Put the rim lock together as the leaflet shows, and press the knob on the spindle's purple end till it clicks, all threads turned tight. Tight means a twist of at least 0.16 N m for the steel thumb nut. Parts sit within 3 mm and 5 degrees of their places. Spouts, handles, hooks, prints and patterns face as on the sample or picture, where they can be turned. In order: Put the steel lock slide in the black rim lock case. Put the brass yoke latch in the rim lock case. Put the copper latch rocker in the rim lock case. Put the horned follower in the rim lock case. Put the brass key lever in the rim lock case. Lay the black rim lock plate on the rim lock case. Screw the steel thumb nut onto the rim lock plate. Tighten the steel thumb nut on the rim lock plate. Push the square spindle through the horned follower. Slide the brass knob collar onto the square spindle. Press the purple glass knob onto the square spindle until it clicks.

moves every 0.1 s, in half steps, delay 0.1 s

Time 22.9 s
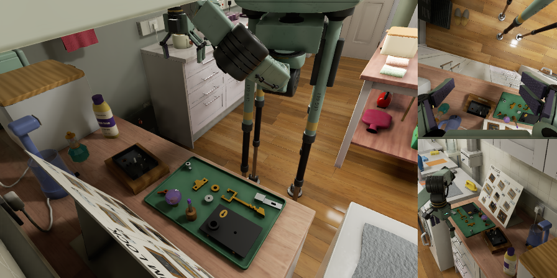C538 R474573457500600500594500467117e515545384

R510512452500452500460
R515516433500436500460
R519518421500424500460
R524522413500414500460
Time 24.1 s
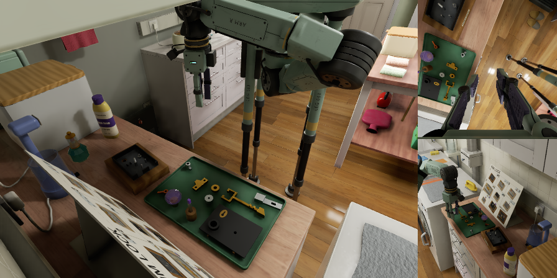C538 R490585408500600501516499599037e566547370

R544522419498410499500
R543522421498412499500e575500521
R542520422498416499500e561520509
R536518435500426500500e550516511
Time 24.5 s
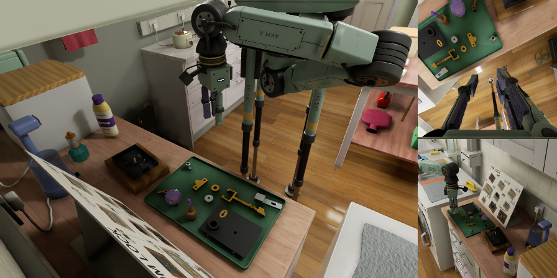C538 R500590388500600500446499584037e587551373

R533516443498436499500e544500520
R527512456498450499500
R520510466498460499500
R514506476500474500500
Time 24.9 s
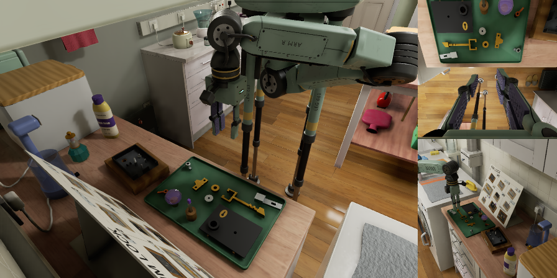C538 R506593379500600501419500558037e594551376

R509502487500486500500
R503502495500492500500
hold
R500500500
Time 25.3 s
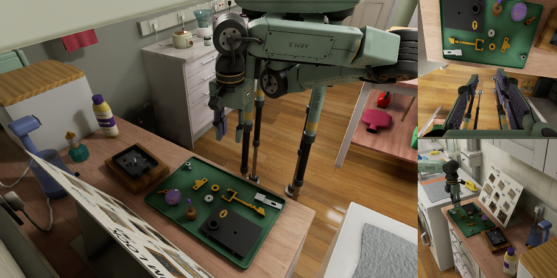C538 R507594376500600500413500549037e596550378

hold
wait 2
R501494498
R503492495
R513504484
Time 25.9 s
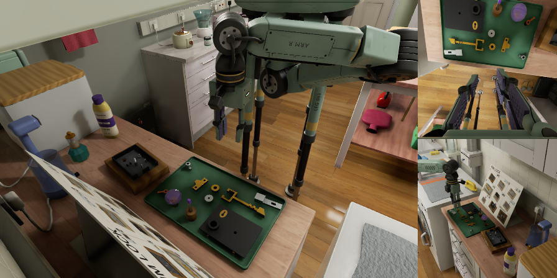C538 R508593376500600500413500550037e596550378

R523524472
R534548460
R539566452
R541574448497500501500
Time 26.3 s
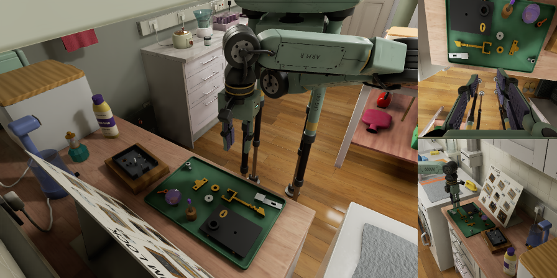C538 R514602368500600501413500550037e603557378

R543574447
R542572451
R536566457
R527554467
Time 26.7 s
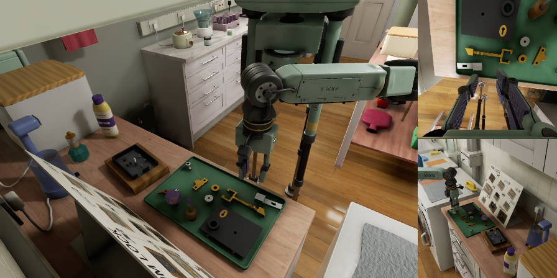C538 R522616359500600500413500550037e609564379

R521546476
R512532486
R504522493
R500510500
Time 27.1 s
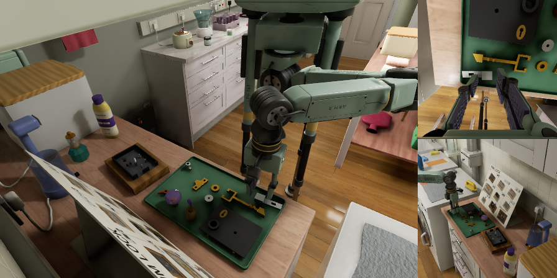C538 R526625354500600500413500550037e612570380

hold
hold
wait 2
R500508500
R500516500
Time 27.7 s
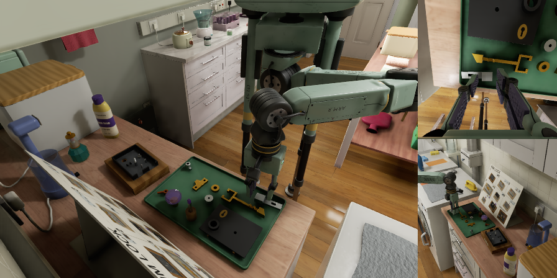C538 R526626354500600499413500550037e613571380

R500520500
R500516500
R500510500
hold
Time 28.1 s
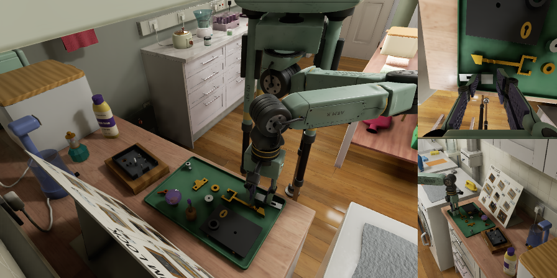C538 R526629354500600500413500550037e613572379

hold
R500500500500500500478
hold
hold
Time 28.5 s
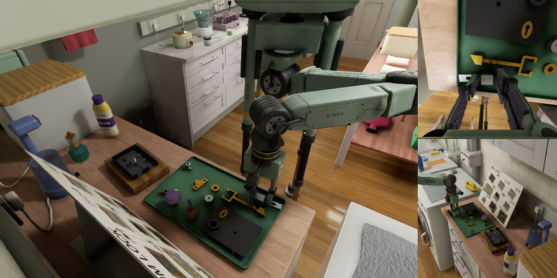C538 R526629354500600499413500550034e613572379

hold
hold
hold
hold
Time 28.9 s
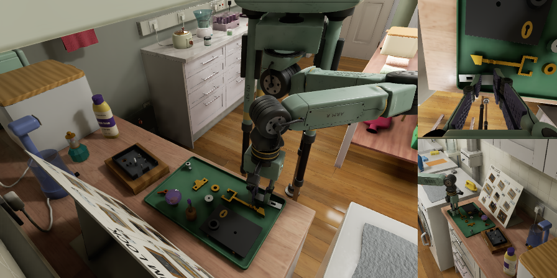C538 R526629354500600500413500550024e613572379

hold
hold
hold
R500486500e498500499
R499472502500502500500
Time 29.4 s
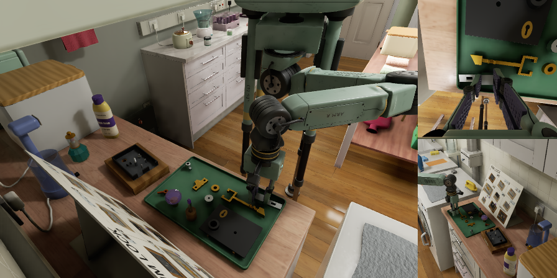C538 R526629354500600500413500550023e613572379

R492460504500510500500
R484458506501522498500
R469468511501540498500
R456484516500556500500
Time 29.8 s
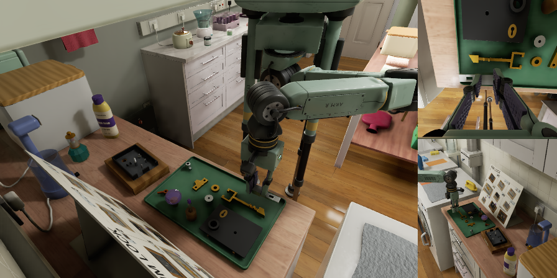C538 R522621356500600500423500563023e609570377

R442490522500574500500
R433490525500586500500
R429490527500590500500
R429490527500590500500
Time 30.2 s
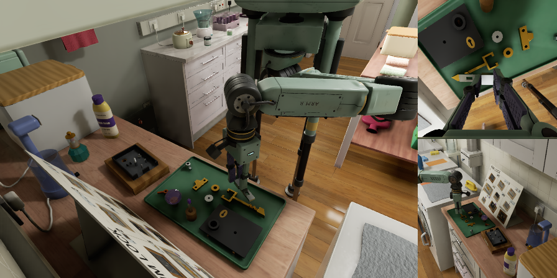C538 R508619361501600500473500596023e597571370

R430490526500590500500e436490474
R429488527499592502500e432482479
R429488527499590502500e432494479
R429488527502592501500e426506478
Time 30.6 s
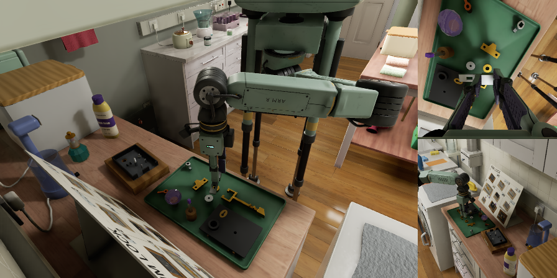C538 R495616366500600499531501595023e586570365

R430490526502592501500e427500483
R430490526500592500500e431478492
R428490529499594502500
R429488527499592502500
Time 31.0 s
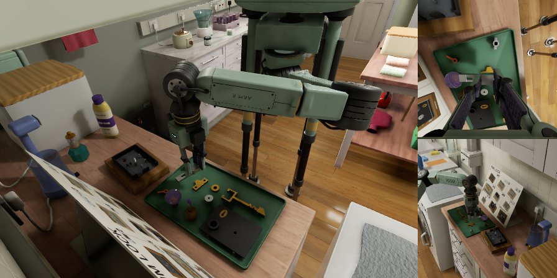C538 R478614372500600500589500546023e566568362

R430490526500590500500
R430488526500590500500e423502500
R429490527500590500500e430482509
R435490526499584502500e437480511
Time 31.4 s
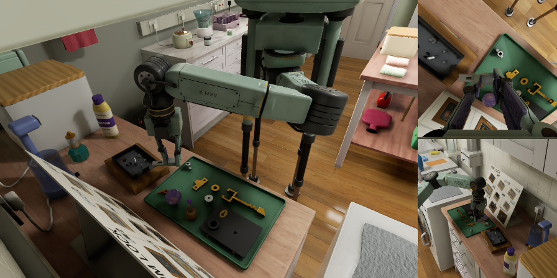C538 R463612378501600500598499481023e549568362

R441490523501576503500
R449494519501568503500
R460502514500554500500
R471506512500538500500
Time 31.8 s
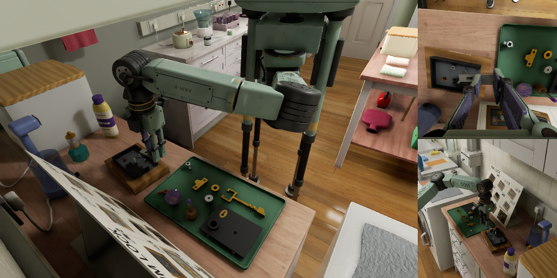C538 R452611382500600500577500437023e538568363

R483512508500522500500
R493516503499510502500
R498510499
hold
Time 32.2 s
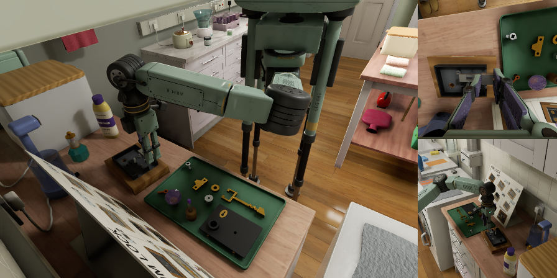C538 R449614383500600499570500429023e536570363

hold
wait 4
R500502500
R500506500
R500508500503500499500
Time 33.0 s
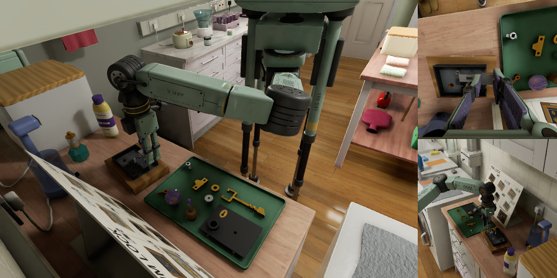C538 R449614383500600499570500429023e536571363

R500508500
R500510500
R500510500
R500510500501500498500
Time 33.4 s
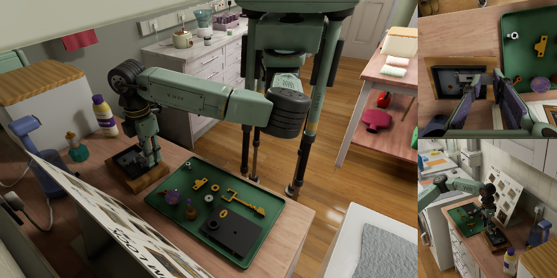C538 R449617383500600501570500429023e536572363

R500510500
R500510500
R500510500
R500510500
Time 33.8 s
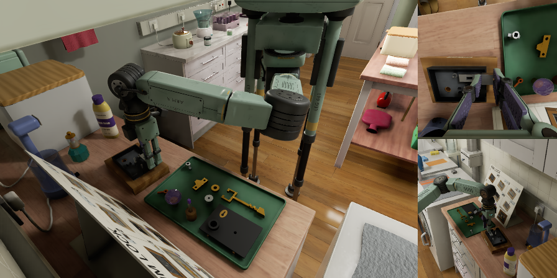C538 R449619383501600501570500429023e535573363

R500510500
R500510500
R500510500
R500510500
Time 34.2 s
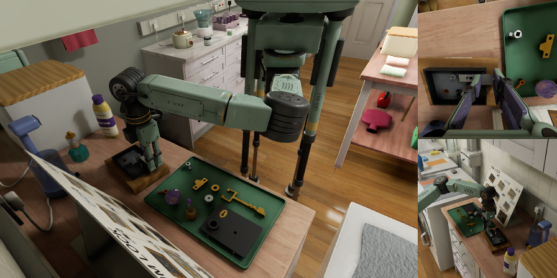C538 R449621383501600501570500429023e536574362

R500508500
R500506500
hold
hold
R500502500500500500510
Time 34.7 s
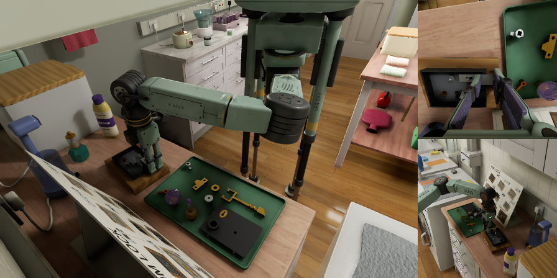C538 R449622383501600501570500429023e536575362

R500502500500500500509
hold
hold
hold
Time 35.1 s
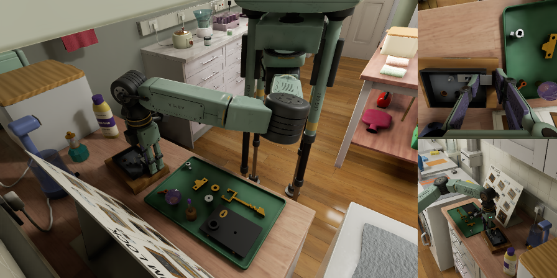C538 R449623383501600501570500429033e536575362

hold
R500498500
hold
R499498502
R498498503499502502483
hold
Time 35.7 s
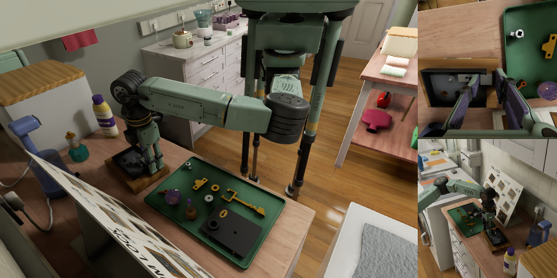C538 R449622383500600501570500429032e536575362

R500500500
hold
hold
hold
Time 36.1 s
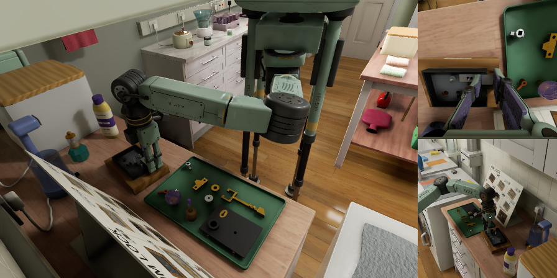C538 R449622383500600501570500428024e536575362

hold
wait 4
R501502498
R502500497503498499500
hold
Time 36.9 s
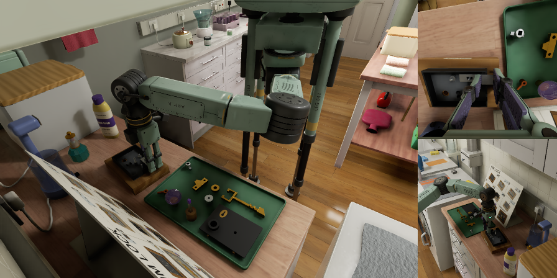C538 R449622383500600501570500428023e536575362

hold
hold
R500502500500500500510
R500502500500500500509
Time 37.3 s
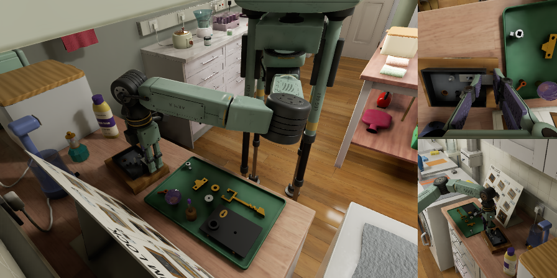C538 R449622383500600502570501429023e536575362

hold
hold
hold
hold
R500486500
